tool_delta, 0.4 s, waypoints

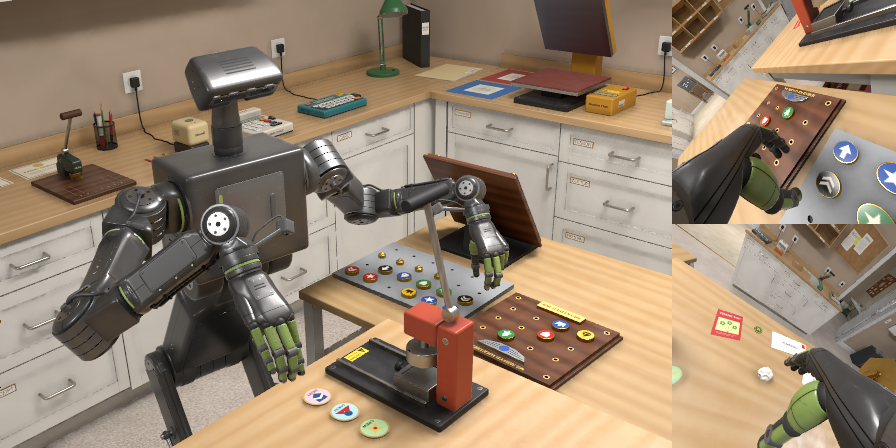R -122 708 1107, 0 100 0, 59 0 -80, 96, tips 15 -12 123, 21 106 124, 4 106 125, -13 107 122, -28 104 102. L 327 934 1770, 0 100 1, -35 -1 94, 51, tips 15 -14 125, 24 -80 126, 6 -80 125, -10 -40 66, -21 -40 59. Base. Camera 1822, -2 40 92, 100 4 0

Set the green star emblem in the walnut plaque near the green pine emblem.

R500499500t500500500 L561585518501501499499i500500500m500500500r500500500l499500499 B500500500
